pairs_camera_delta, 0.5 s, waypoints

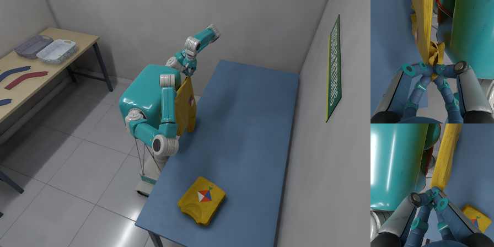R -85 -121 1308, -3 33 95, 58 78 -25, 0, tips 0 -2 123, 6 0 128, 0 10 129, -5 0 128. L 19 -305 1497, -11 60 79, -92 25 -31, 5, tips 0 10 119, 6 0 119, 0 -9 119, -7 0 119. Base. Camera 1383, -4 -66 -75

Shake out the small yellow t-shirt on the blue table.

R: position x=+34 y=+15 z=-4 rotation rx=+0.1 ry=+0.3 rz=-0.3 thumb thumb_x=+0 thumb_y=+30 thumb_z=-27 index index_x=-51 index_y=+0 index_z=-52 middle middle_x=+0 middle_y=-56 middle_z=-53 ring ring_x=+51 ring_y=+0 ring_z=-52 | L: position x=+32 y=+11 z=-8 grip=-5 thumb thumb_x=+0 thumb_y=-21 thumb_z=-16 index index_x=-29 index_y=+0 index_z=-27 middle middle_x=+0 middle_y=+30 middle_z=-26 ring ring_x=+30 ring_y=+0 ring_z=-29 | base forward=+0 left=+0 turn_left=+0.0
